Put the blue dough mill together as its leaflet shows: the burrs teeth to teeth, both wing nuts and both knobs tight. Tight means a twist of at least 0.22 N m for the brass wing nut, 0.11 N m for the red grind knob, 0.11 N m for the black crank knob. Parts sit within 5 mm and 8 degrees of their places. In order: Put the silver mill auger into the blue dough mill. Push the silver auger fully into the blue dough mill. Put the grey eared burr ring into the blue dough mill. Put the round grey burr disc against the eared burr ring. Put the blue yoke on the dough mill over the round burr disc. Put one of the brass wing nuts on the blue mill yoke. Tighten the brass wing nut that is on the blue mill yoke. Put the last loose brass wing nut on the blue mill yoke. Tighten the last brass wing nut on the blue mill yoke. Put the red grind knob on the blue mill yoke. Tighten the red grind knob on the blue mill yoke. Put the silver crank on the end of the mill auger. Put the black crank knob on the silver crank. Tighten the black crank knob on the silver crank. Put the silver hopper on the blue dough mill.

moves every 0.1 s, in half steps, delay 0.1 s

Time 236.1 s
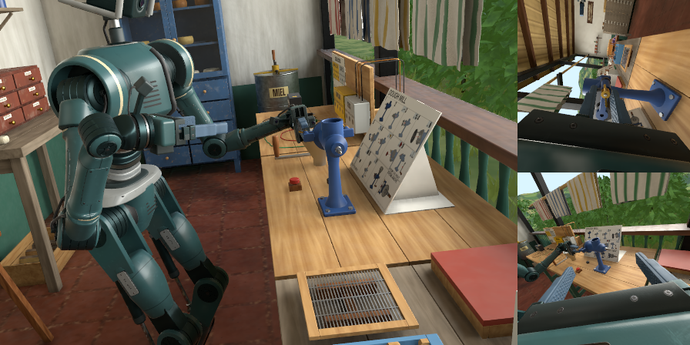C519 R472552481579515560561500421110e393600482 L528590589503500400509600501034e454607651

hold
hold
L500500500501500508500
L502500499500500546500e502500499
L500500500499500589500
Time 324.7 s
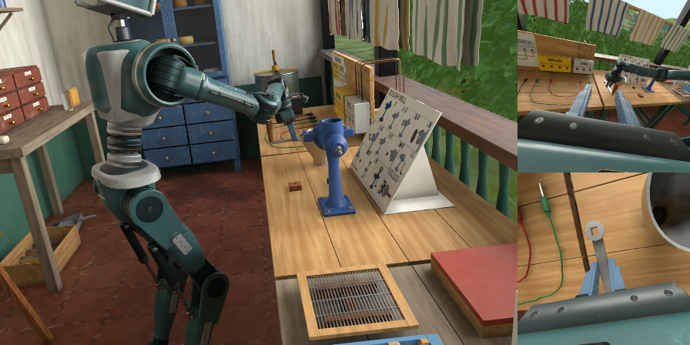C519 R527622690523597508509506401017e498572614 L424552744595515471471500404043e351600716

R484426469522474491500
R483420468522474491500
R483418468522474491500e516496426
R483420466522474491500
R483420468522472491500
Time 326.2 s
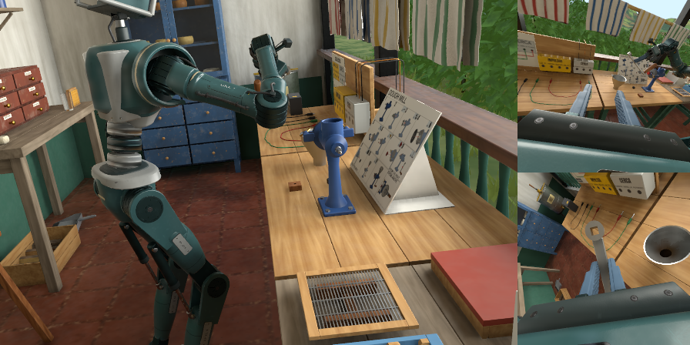C519 R513559664515562577575544450017e504561556 L424552744595515471471500404043e351600716

R492466488510488497500
R498486494
R499496498
hold
hold
B500499499
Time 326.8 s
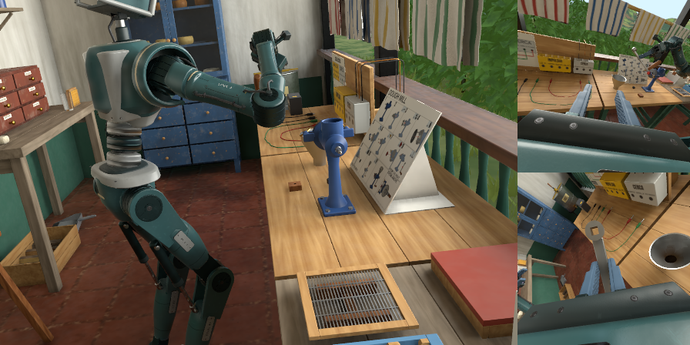C519 R513555663512558580578545456017e503560554 L424552744595515471471500404043e351600716

B500495496
B500491491
B499485487
B499481483
B498476479
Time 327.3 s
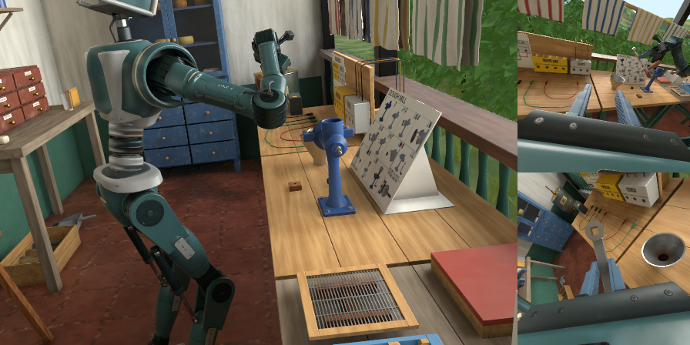C519 R517555654515558580576545453017e504560545 L431552739593515468467500405043e357600713

B498473475
B498469472
B498466469
B498464467
B498463466
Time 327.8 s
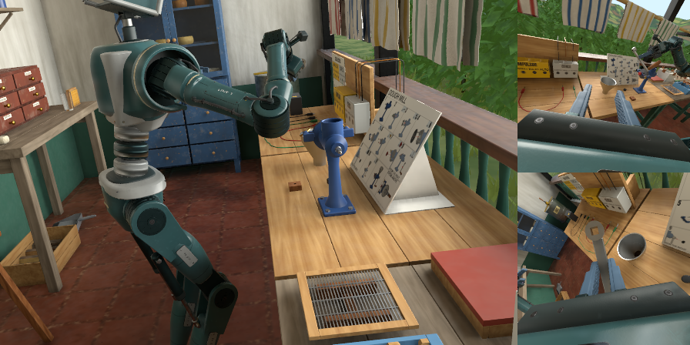C519 R528555627523558578571545446017e504560520 L451552720590515458458500409043e375600702

B497462465
B497461465
B497461465
B498462466
B498464467
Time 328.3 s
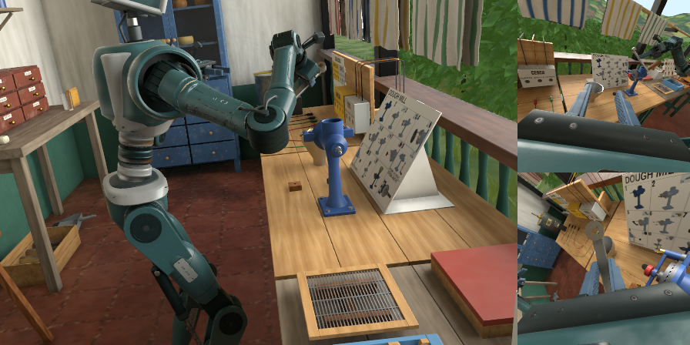C519 R537555592532558575564545437017e500560490 L473552694584515447447500415043e395600687

B498467469
B498470472
B498473476
B499477479
B499481483
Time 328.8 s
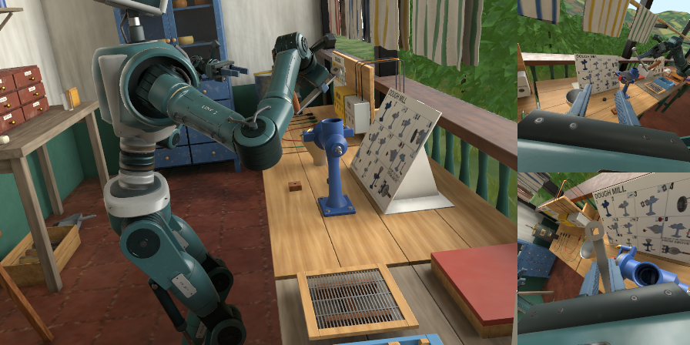C519 R541555567539558571558545432017e495560470 L487552675579515440439500421043e407600675

B499486487
B499491492
hold
hold
hold
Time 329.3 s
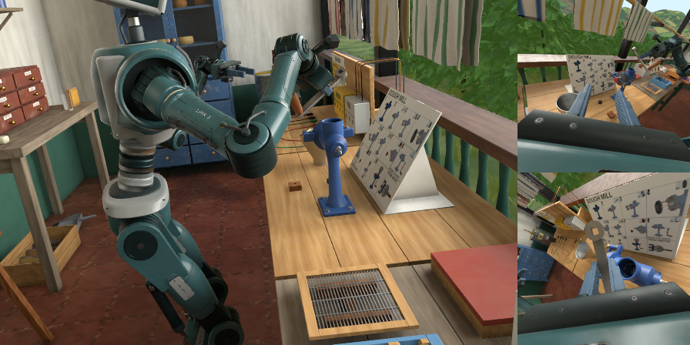C519 R542555558541558570555545430017e492560460 L491552667577515437437500423043e413600669

hold
hold
R501506483503496497500
R502516468508492493500
R502528447515488487500
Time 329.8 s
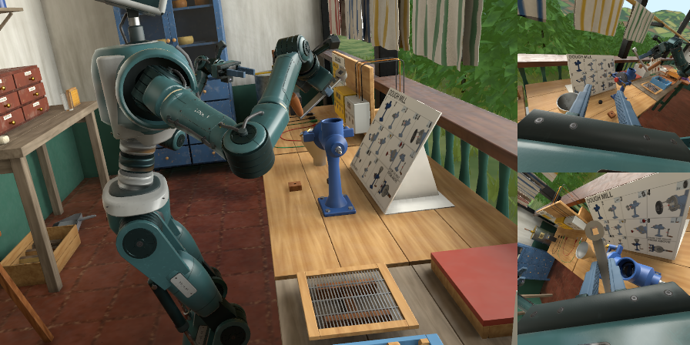C519 R542556556541557571557545432017e491560459 L491552668577515437437500423043e413600669

R501532437518484484500
R501530439516484484500e412448436
R504524446513488487500e435444456
R504522453511490488500
R502522455511490488500
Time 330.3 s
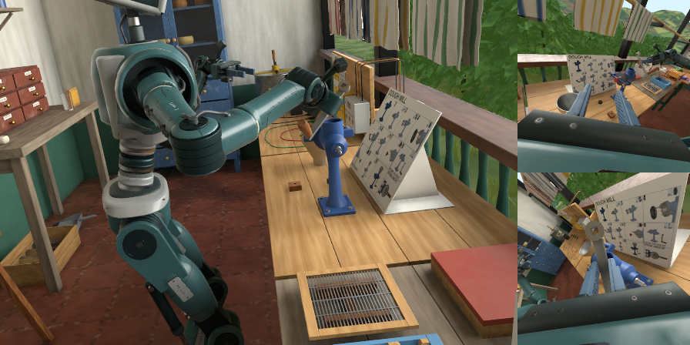C519 R543563542538541583571545446017e471551444 L491552667577515437437500423043e413600669

R503522457511490488500
R503520457511490488500
R500520456513490487500
R501526445514486485500
R501536432517482482500
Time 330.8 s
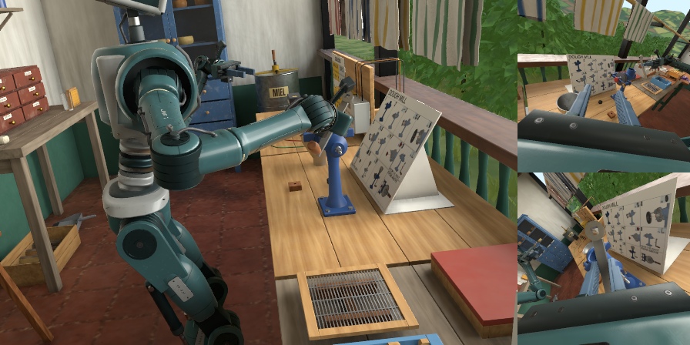C519 R543569530534528590580542457017e461556442 L491552667577515437437500423043e413600669

R503542432520480479500
R504548442520480479500
R505552465520480477500
R506558487519480475500
R506562504519482473500
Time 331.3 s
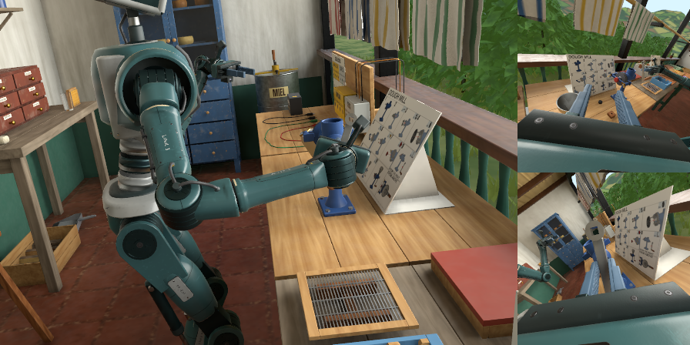C519 R544583516519503598594529481017e459582455 L491552667577515437437500423043e413600669

R506564513517482474500
R507566517517482474500
R508566518517482474500
R505558522515484476500
R499544523512488479500
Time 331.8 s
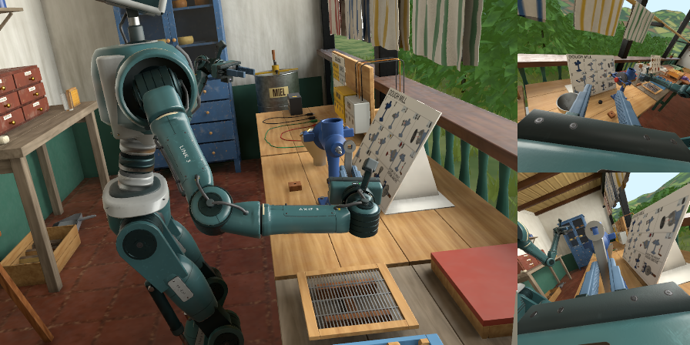C519 R546599519504485599599510498017e469592468 L491552667577515437437500423043e413600669

R492526528510490484500
R487512531505494490500
R486498530503498495500
R485492526501500497500
R490492516
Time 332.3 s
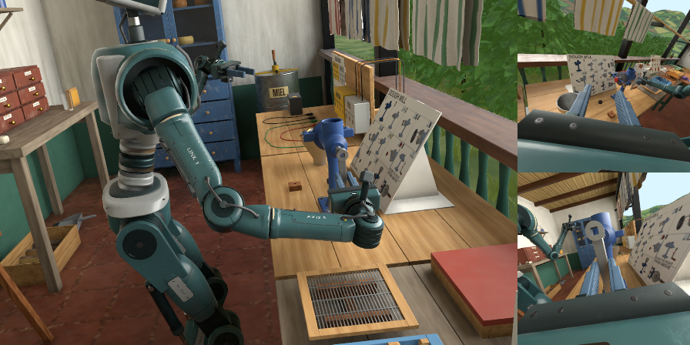C519 R543603527496479598600499504017e473596476 L491552667577515437437500423043e413600669

R496496508499500498500
hold
R500498500
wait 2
R503504501
R507508502
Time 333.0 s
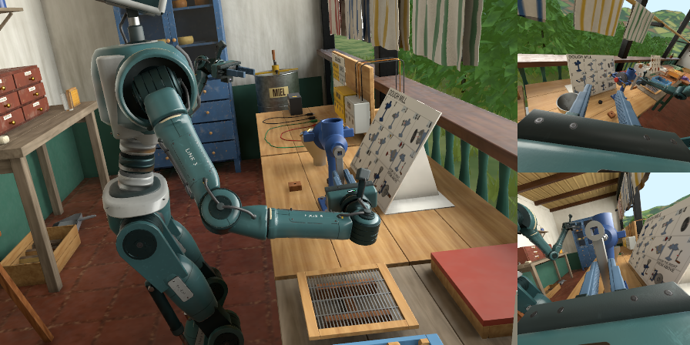C519 R542603528496479598600498504017e472596476 L491552667577515437437500423043e413600669

R510510505
R511510507
R506508511
R502504514
R501500516
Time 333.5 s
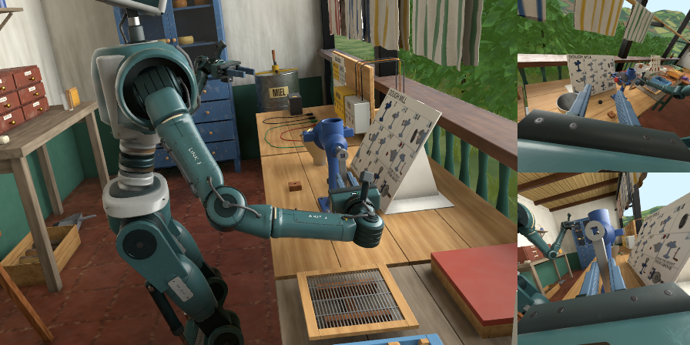C519 R544605529496479598600498504017e475596478 L491552667577515437437500423043e413600669

R500498519
R500498519
R500500519
R499500517
R499500517
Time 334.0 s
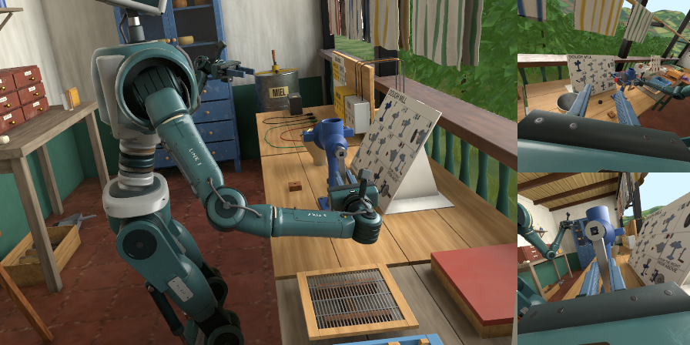C519 R544605534496479598600498504017e475597480 L491552667577515437437500423043e413600669

R499500517
R499498515
R500498515
R500498513
R501498510
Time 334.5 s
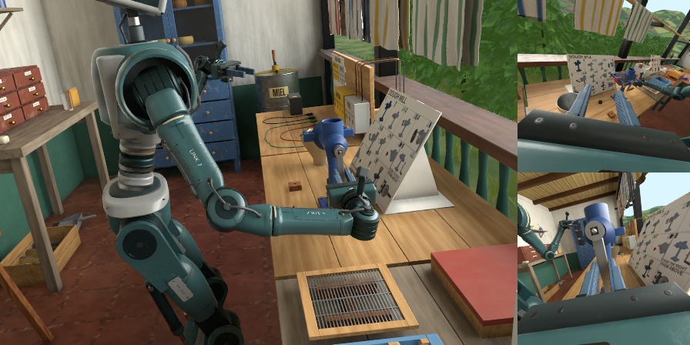C519 R544605538496479598600498504017e474598481 L491552667577515437437500423043e413600669

R500500506
hold
hold
R499500504497500499520
hold
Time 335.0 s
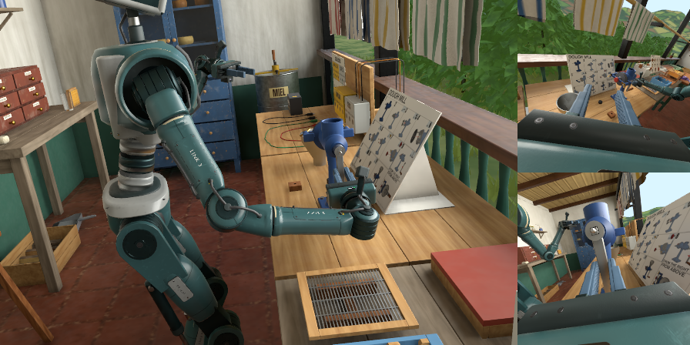C519 R544605539496479598600498504018e474598482 L491552667577515437437500423043e413600669

hold
R499502498
hold
hold
R501500496
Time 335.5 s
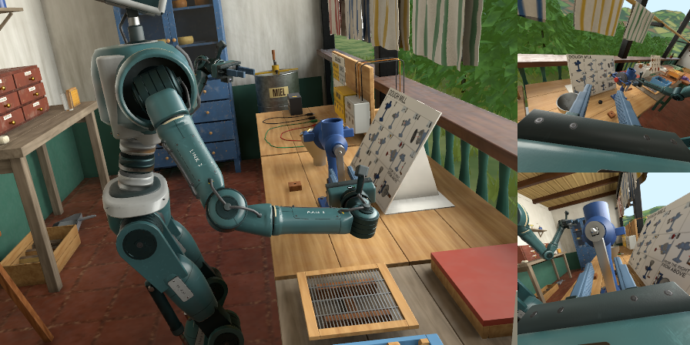C519 R544605539496480598600498504037e474598482 L491552667577515437437500423043e413600669

R501500489
R501500477
R501500464
R500500454
R501500449
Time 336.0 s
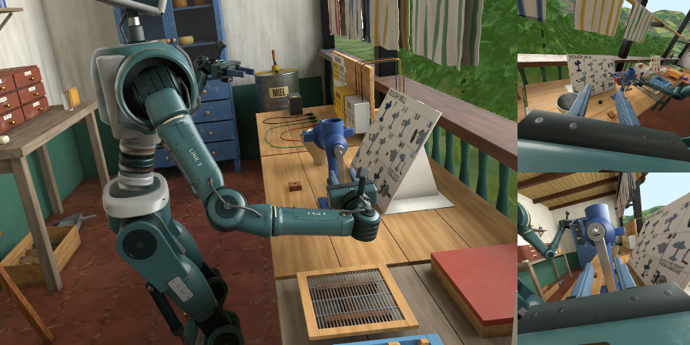C519 R544605535496480598600498504037e474597480 L491552667577515437437500423043e413600669

R501500449
R501500458
R501500470
hold
hold
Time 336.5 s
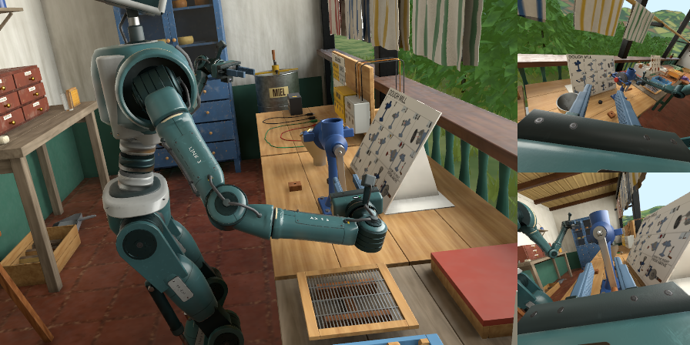C519 R545605523496480598600498504037e476594477 L491552667577515437437500423043e413600669

R500500500
hold
hold
R492500502496502506518
R483502507489504512500
R473502509483504520500
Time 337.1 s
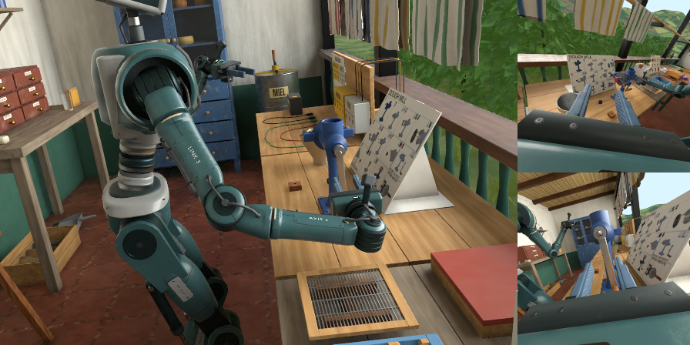C519 R544605523497482598600500503042e475594476 L491552667577515437437500423043e413600669

R468500510478506524500
R462500512477506526500
R460502513476506529500
R459502511476508529500
R459502511475508527500
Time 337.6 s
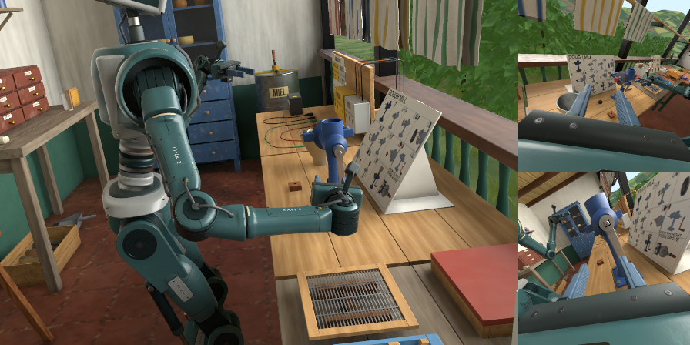C519 R534606526505505600597525494055e458590462 L491552667577515437437500423043e413600669

R458502512475506527500
R458502512474506529500
R457502510474508529500
R457502510476508529500
R459502509476506529500
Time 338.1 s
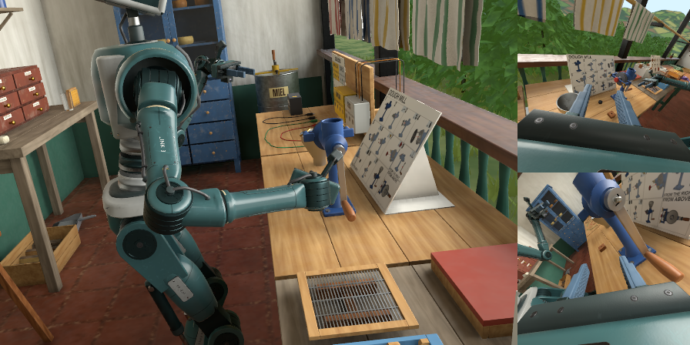C519 R524606529508527596588544481055e451580451 L491552667577515437437500423043e413600669

R463502508477506526500e498442467
R468502506481504521500
R474502504486504515500
R486500502492502509500
hold
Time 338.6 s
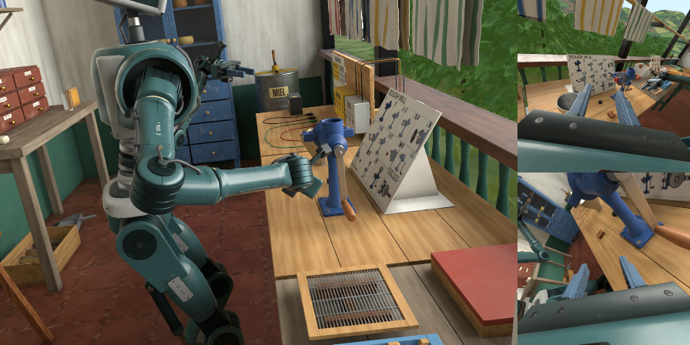C519 R515606531505545589577555468055e450565443 L491552667577515437437500423043e413600669

hold
hold
B498502502
B493507506
B486515513
B479522520
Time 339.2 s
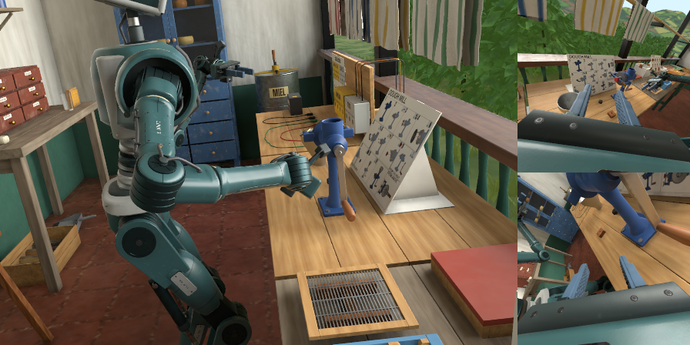C519 R514607533504544590577556469055e449565446 L488552669577515438438500422043e408600671

B473528526
B469531529
B467533530
B467533530
B470531529
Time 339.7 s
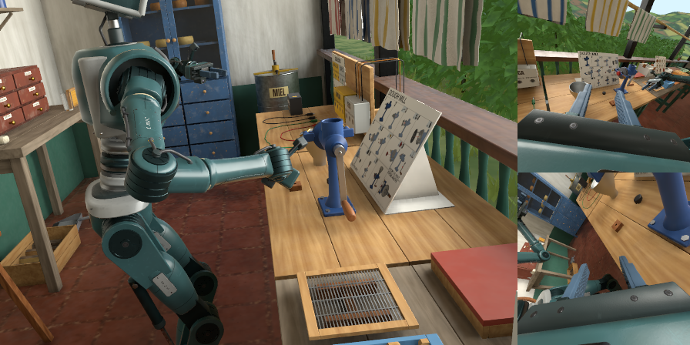C519 R500606551496544590580556476055e444565458 L463552685582515445445500417043e384600679

B474527526
B479521520
B485514513
B493507507
hold
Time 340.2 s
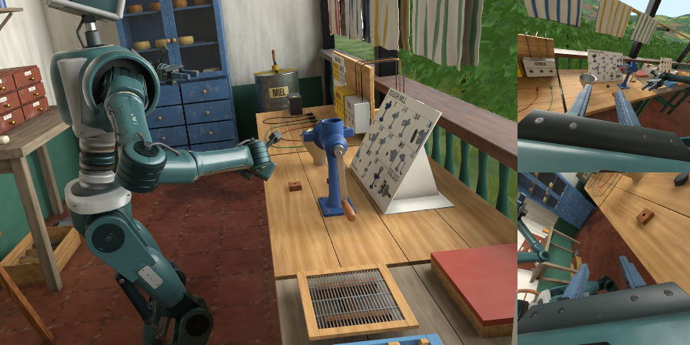C519 R485606567489544589581555483055e437565470 L437552697587515452452500412043e360600685

hold
hold
hold
hold
hold
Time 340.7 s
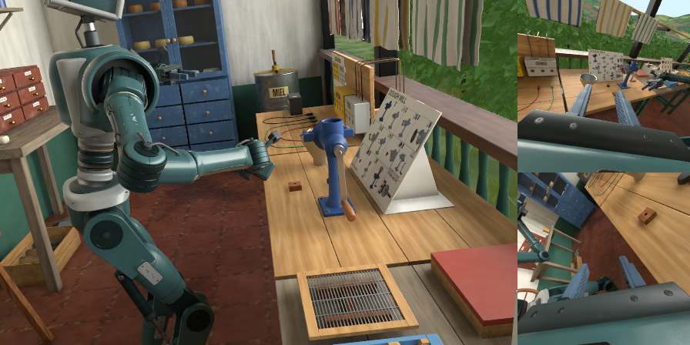C519 R485606568488544589581555483055e438565470 L436552698587515452452500412043e359600685

R502502512494506502500
R504504524488512502500
R505506536482516502500
R506508544478522503500
R507508548474526504500
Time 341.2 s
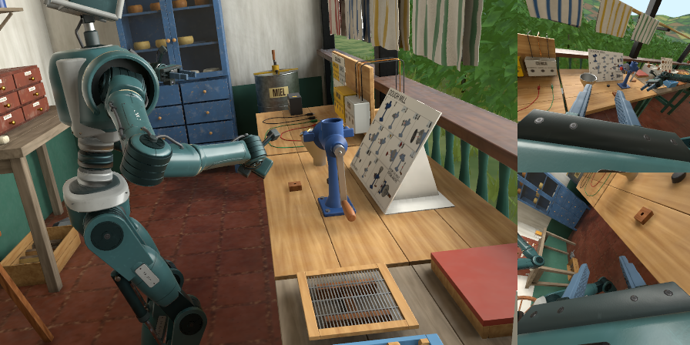C519 R486607573495553585579554471055e445558470 L436552698587515453452500412043e359600685

R506506551474526504500
R506506553474526504500e531556538
R506508553472528505500e527586552
R510508551472530503500e531594570
R512506551472530503500
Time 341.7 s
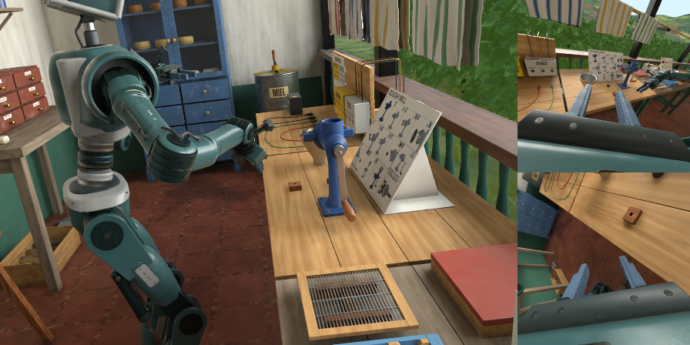C519 R488610587511572569567546441055e454572482 L436552698587515453452500412043e359600685

R510506549472528505500
R510506549472528505500
R508508550472528503500
R507506548472528503500
R507506548472528505500
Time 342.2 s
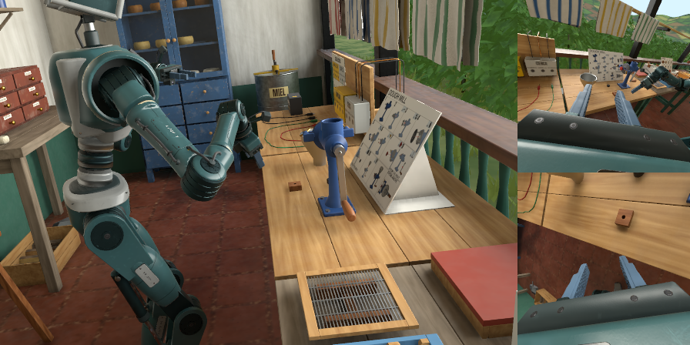C519 R490611599522585547549532419055e463586503 L436552698587515453452500412043e359600685

R505506549472528505500e545506614
R503506549472526505500e551482607
R503506549472526503500e553464600
R503504549472526505500e547456600
R503504547472528505500e539452601
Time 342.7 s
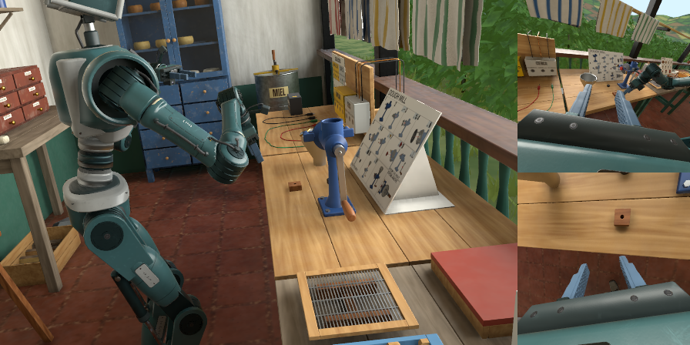C519 R491613613528595515525508403055e478583537 L436552698587515453452500412043e359600685

R505504547472528505500e527454598
R508504544473526502500e515456594
R521506533479526499500e511458572
R539510517486526494500e512458549
R565516498494526487500e520454517
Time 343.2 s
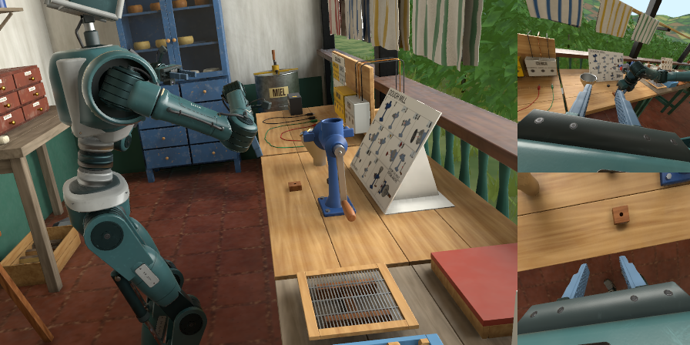C519 R493614623526596488503487401055e482574556 L436552698587515453452500412043e359600685

R586520481498526482500e527448493
R602524469503526478500e524458482
R607524466505526475500e513480481
R608524463506526473500e506496486
R608524463506526473500
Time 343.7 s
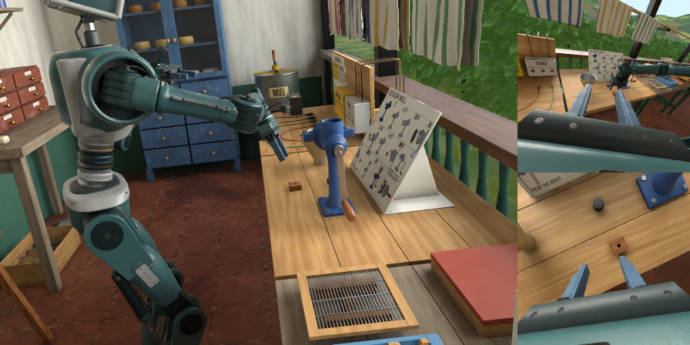C519 R515619619537590479477487404055e486564556 L436552698587515453452500412043e359600685

R604524464505524475500
R595522467505522477500
R577518473504518480500
R558514479503514484500
R530508490
